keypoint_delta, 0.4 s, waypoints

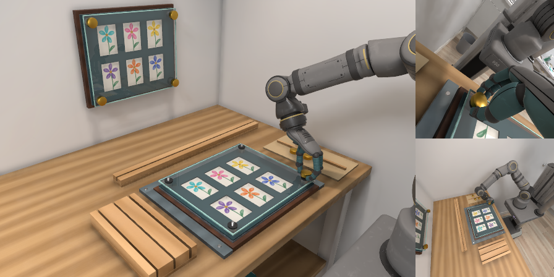R 254 458 724, 0 100 0, 52 0 -85, 21, tips 13 22 105, 20 56 106, 6 56 106. Base. Camera 511, 1 45 89, 100 -2 0

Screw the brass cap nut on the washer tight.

R500500502529500487472500511t501514496i499495499m500496498 B500500500
